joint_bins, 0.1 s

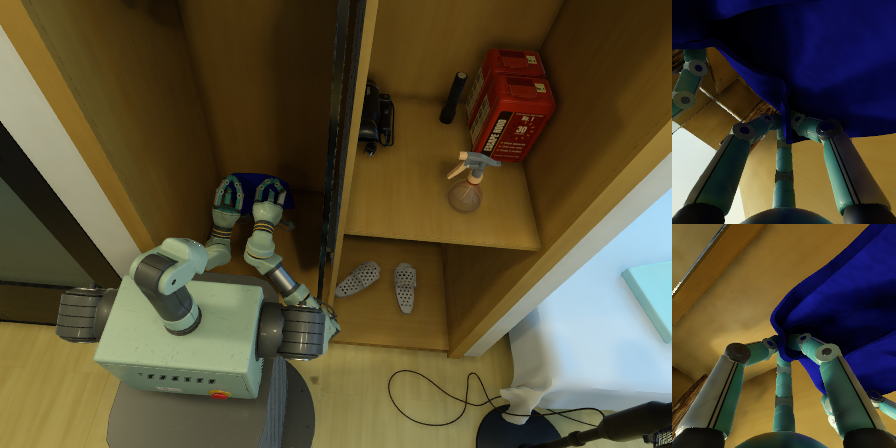R joints 19 10 -43 112 -35 -65 -38, 590 -72 913, 100 -3 8, 6 91 -41, 2, tips 0 -9 147, 9 6 148, -6 4 146. L joints 26 13 -53 76 38 68 -84, 592 56 908, 72 -15 67, 68 28 -67, 0, tips 0 9 148, 3 -6 147, -7 -3 148. Torso joints 302. Camera -264 -253 2003, 55 -2 -83, 6 -100 6

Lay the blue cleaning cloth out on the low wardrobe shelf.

127 131 126 123 105 138 145 74 128 128 128 128 128 128 128 128 128 127 129 129 135 134 122 127 83 128 128 128 128 128 128 128 128 128 128
